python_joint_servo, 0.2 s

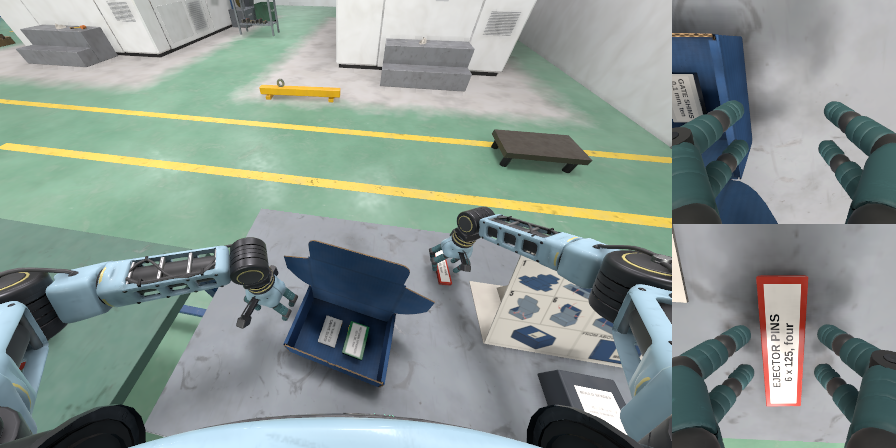R joints 66 49 -97 65 86 -61 -66, 513 -366 36, -1 0 -100, 9 100 0, 51, tips 19 -33 131, 19 34 131, -19 34 131, -19 -34 131. L joints 58 53 -87 125 61 -82 -36, 343 160 121, 0 0 -100, 32 95 0, 62, tips 19 39 131, 19 -39 131, -19 -39 131, -19 39 131. Torso joints 807. Base. Head 0 50. Camera 132 -1 703, 64 0 -77, 0 -100 0
right.servo_j([1.149, 0.849, -1.694, 1.133, 1.496, -1.061, -1.157])
right.gripper.move(0.051)
right.move_thumb(0.019, -0.033, 0.131)
right.move_index(0.019, 0.034, 0.131)
right.move_middle(-0.019, 0.034, 0.131)
right.move_ring(-0.019, -0.034, 0.131)
left.servo_j([1.007, 0.931, -1.520, 2.177, 1.061, -1.437, -0.625])
left.gripper.move(0.062)
left.move_thumb(0.019, 0.039, 0.131)
left.move_index(0.019, -0.039, 0.131)
left.move_middle(-0.019, -0.039, 0.131)
left.move_ring(-0.019, 0.039, 0.131)
torso.move(0.807)
base.move(0.000, 0.000, 0.000)
head.move(0.001, 0.872)

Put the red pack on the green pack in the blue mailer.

right.servo_j([1.114, 0.778, -1.682, 1.007, 1.513, -1.033, -1.217])
right.gripper.move(0.042)
right.move_thumb(0.019, -0.028, 0.131)
right.move_index(0.019, 0.029, 0.131)
right.move_middle(-0.019, 0.029, 0.131)
right.move_ring(-0.019, -0.029, 0.131)
left.servo_j([1.006, 0.932, -1.520, 2.181, 1.059, -1.438, -0.623])
left.gripper.move(0.061)
left.move_thumb(0.019, 0.040, 0.131)
